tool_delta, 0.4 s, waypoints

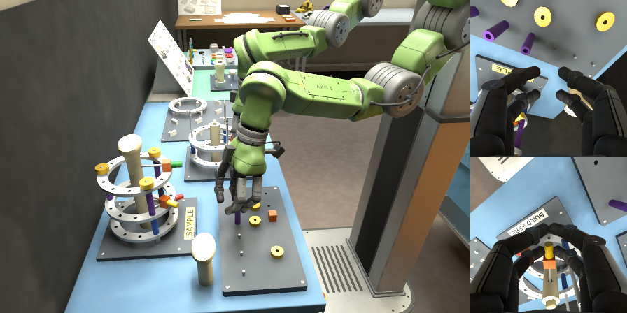R 32 463 809, -3 100 2, -46 0 -89, 0, tips 18 -6 146, 18 8 146, -18 13 147, -18 -13 147. L -7 459 530, -23 97 -11, 45 0 -89, 22, tips 18 19 146, 18 -19 146, -18 -19 146, -18 19 146. Base. Camera 564, 0 54 84, 100 0 0

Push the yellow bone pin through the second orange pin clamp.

R500501500500500500525t500486500i500512501m500507500r500493500 L500500500500500500501t500500500i500500500m500500500r500500500 B500500500
